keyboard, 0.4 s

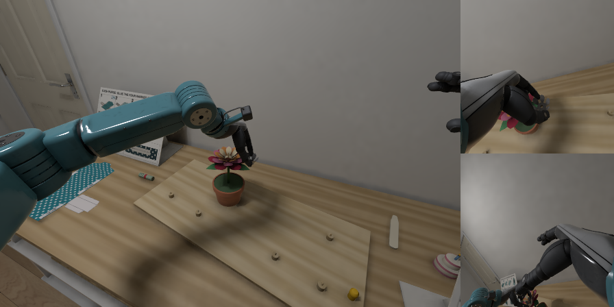R 299 92 275, -88 3 47, 45 -23 86, 96, tips 15 -12 123, 21 106 124, 4 106 125. L 51 306 454, 43 90 -10, -19 -2 -98, 18, tips 15 -24 124, 15 -70 125, 6 -44 69. Base. Camera 549, 0 54 84, 100 0 0

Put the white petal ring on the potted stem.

L> a43 r2 w57 q5 j1 x15
